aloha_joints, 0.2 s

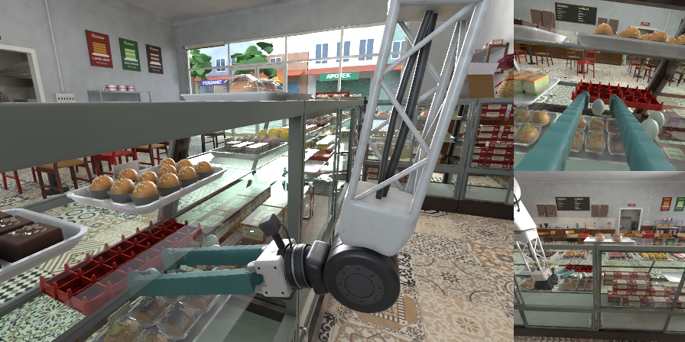R joints 15 33 139 -15 -65 2, 979 -141 60, 95 -1 -30, -1 -100 0, 63. Torso joints 187. Camera 581 208 398, 41 -88 -25, -91 -42 -2
[0.255, 0.578, 2.424, -0.260, -1.132, 0.042, 0.33, 0.187]

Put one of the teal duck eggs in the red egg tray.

[0.249, 0.605, 2.404, -0.252, -1.150, 0.039, 0.26, 0.187]
